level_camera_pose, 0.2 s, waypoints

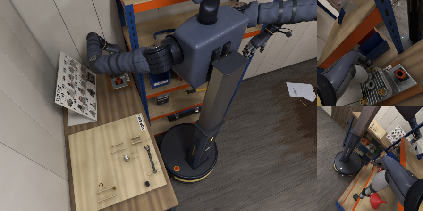R 569 893 964, 0 100 0, -88 0 -47, 96, tips 15 -12 123, 21 106 124, 4 106 125, -13 107 122, -28 104 102. L -311 948 1000, 0 100 1, -96 0 -28, 3, tips 15 -35 123, 23 -57 125, 6 -50 123, -10 -40 63, -21 -39 56. Base. Camera 1135, -3 83 55, 100 4 0
R642723491500600500412500453096t500500500i500500500m500500500r500500500l500500500 L422737500500600501404500472003t500500500i500500500m500500500r500500500l500500500 B500500500

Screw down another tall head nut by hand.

L422737500500600500401500517000t502488496i498511496m500501499r500500498l501500499
